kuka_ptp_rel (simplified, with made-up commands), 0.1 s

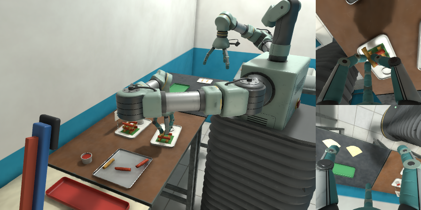R joints 107 63 -78 113 -130 146 86, 398 -337 271, 0 0 -100, 0 100 0, 142, tips 0 -82 147, 71 41 147, -71 41 147. L joints 88 49 -93 127 -122 105 64, 377 202 74, -8 -3 -100, 94 34 -8, 11, tips 0 16 147, 10 -7 145, -10 -8 145. Torso joints 312. Base. Camera -164 933 628, 57 -71 -42, -78 -63 1

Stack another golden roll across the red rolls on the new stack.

L: PTP_REL {A1 -0.45, A2 -1.60, A3 0.09, A4 -0.54, A5 -0.39, A6 -0.07, A7 1.10}
L: GRIP(0.0)
